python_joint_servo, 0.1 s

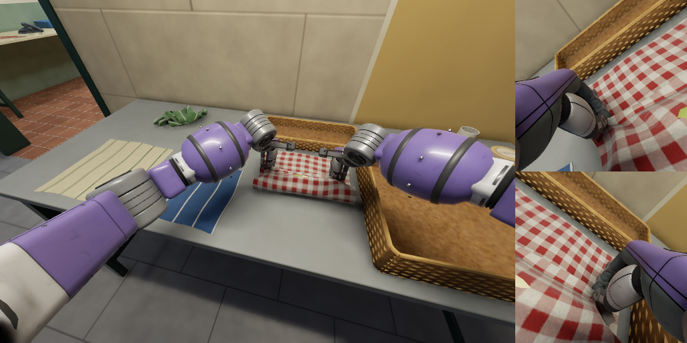R joints 109 27 -95 75 50 -56 62, 672 -103 33, 0 -1 -100, 100 0 0, 0, tips 17 45 122, 22 56 126, 6 51 125, -13 48 122. L joints 87 22 -55 74 31 -71 42, 673 104 34, 0 0 -100, -100 0 0, 0, tips 16 -50 121, 23 -58 126, 6 -55 125, -12 -51 122. Torso joints 386. Base. Head 14 43. Camera 181 20 470, 71 18 -68, 25 -97 0
right.servo_j([1.906, 0.471, -1.666, 1.302, 0.875, -0.983, 1.085])
right.gripper.move(0.000)
right.move_thumb(0.017, 0.045, 0.122)
right.move_index(0.022, 0.056, 0.126)
right.move_middle(0.006, 0.051, 0.125)
right.move_ring(-0.013, 0.048, 0.122)
left.servo_j([1.514, 0.382, -0.967, 1.299, 0.535, -1.239, 0.740])
left.gripper.move(0.000)
left.move_thumb(0.016, -0.050, 0.121)
left.move_index(0.023, -0.058, 0.126)
left.move_middle(0.006, -0.055, 0.125)
left.move_ring(-0.012, -0.051, 0.122)
torso.move(0.386)
base.move(0.000, 0.000, 0.000)
head.move(0.251, 0.752)

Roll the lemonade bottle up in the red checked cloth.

right.servo_j([1.906, 0.467, -1.676, 1.294, 0.875, -0.972, 1.089])
right.move_thumb(0.021, 0.079, 0.101)
right.move_index(0.019, 0.028, 0.112)
right.move_middle(0.005, 0.041, 0.119)
left.servo_j([1.510, 0.381, -0.968, 1.294, 0.533, -1.232, 0.739])
left.move_thumb(0.021, -0.079, 0.101)
left.move_index(0.019, -0.032, 0.113)
left.move_middle(0.005, -0.043, 0.119)
